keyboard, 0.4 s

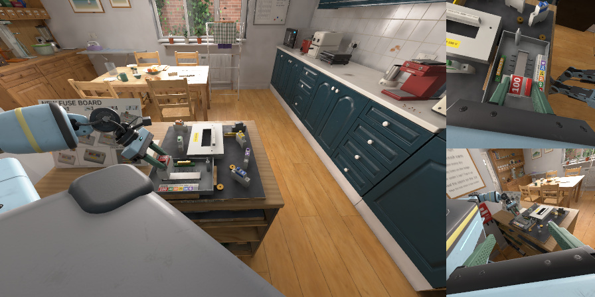R 287 112 56, -75 27 60, 63 2 77, 110. L -225 400 381, 58 82 2, 4 0 -100, 44. Base. Head 35 42. Camera 529, 0 67 74, 100 0 0

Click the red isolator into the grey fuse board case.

L> a1 f6 x10
